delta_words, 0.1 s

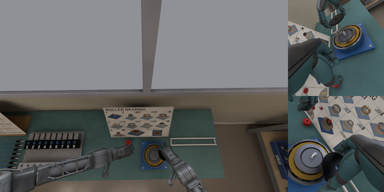R 128 891 -45, -1 100 0, -50 0 87, 76, tips 15 -2 125, 21 89 126, 4 89 125, -12 86 122. L -111 889 -40, -1 100 1, -95 0 -30, 30, tips 15 -24 124, 21 -70 126, 4 -69 125, -13 -70 122. Base. Head 0 69. Camera 1000, 0 93 36, 100 0 0

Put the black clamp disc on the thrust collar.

R left 53 down 8 near 12 ccw 2 tipleft 1 close 14t500512501i500493500m500495500r500500500 L right 0 close 1t500500500i500500500m500500500r500500500 B500500500
